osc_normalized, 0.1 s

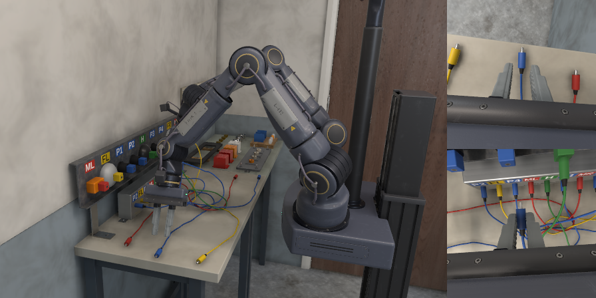R 557 69 185, 40 -1 -92, 0 -100 1, 13. L 474 331 63, -2 41 -91, 100 5 0, 24. Base. Camera 81 1189 571, 24 -93 -28, -96 -26 3

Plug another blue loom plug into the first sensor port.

[0.043, 0.010, -0.017, 0.000, 0.000, 0.000, 1.00, 0.002, 0.001, -0.007, 0.006, -0.005, 0.018, 0.56, 0.000, 0.000, 0.000]
